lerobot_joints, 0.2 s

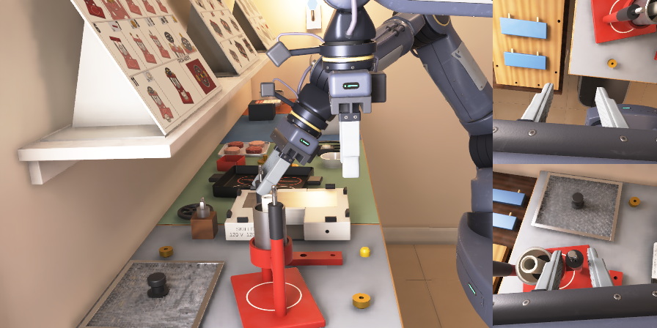R joints -36 43 13 77 -53 50 53, 554 132 198, 59 17 -79, 28 -96 0, 32. L joints -10 7 -11 77 -19 97 -1, 410 325 296, 0 0 -100, 2 -100 0, 55. Torso joints 478. Base. Camera 430 1012 500, 16 -95 -28, -99 -15 -7
{"right_j1.pos": -36.2, "right_j2.pos": 43.2, "right_j3.pos": 12.8, "right_j4.pos": 77.0, "right_j5.pos": -53.1, "right_j6.pos": 49.8, "right_j7.pos": 53.0, "right_grip.pos": 29, "left_j1.pos": -10.3, "left_j2.pos": 6.6, "left_j3.pos": -10.7, "left_j4.pos": 76.5, "left_j5.pos": -19.0, "left_j6.pos": 96.6, "left_j7.pos": -1.3, "left_grip.pos": 50, "t1.pos": 478.5, "forward.pos": 0.0, "left.pos": 0.0, "turn_left.pos": 0.0}

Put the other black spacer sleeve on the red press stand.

{"right_j1.pos": -36.1, "right_j2.pos": 43.2, "right_j3.pos": 12.8, "right_j4.pos": 76.9, "right_j5.pos": -53.0, "right_j6.pos": 49.8, "right_j7.pos": 53.0, "right_grip.pos": 31, "left_j1.pos": -12.5, "left_j2.pos": 2.5, "left_j3.pos": -9.1, "left_j4.pos": 88.5, "left_j5.pos": -19.6, "left_j6.pos": 90.4, "left_j7.pos": 4.9, "left_grip.pos": 50, "t1.pos": 478.5, "forward.pos": 0.1, "left.pos": 0.1, "turn_left.pos": 0.0}
